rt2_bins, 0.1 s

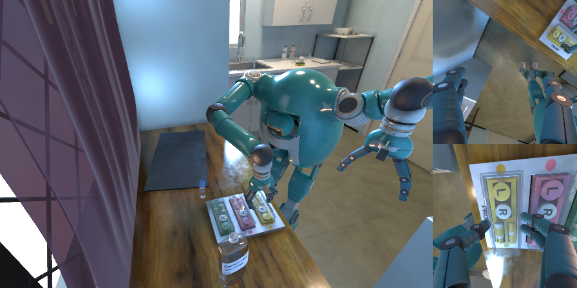R 426 122 62, -9 1 -100, 87 -48 -9, 49, tips 0 -33 145, 12 33 146, -12 33 146. L 341 398 303, 0 0 -100, 0 -100 0, 126, tips 0 75 145, 12 -74 147, -12 -74 147. Base. Camera 935 433 689, -57 -63 -53, -73 68 -2

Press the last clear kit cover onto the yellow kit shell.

0 128 128 128 128 128 128 185 128 128 128 128 128 128 128 128 128 128 128 128 128 128 128 0 128 128 128 128 128 128 128 128 128 128 128 128
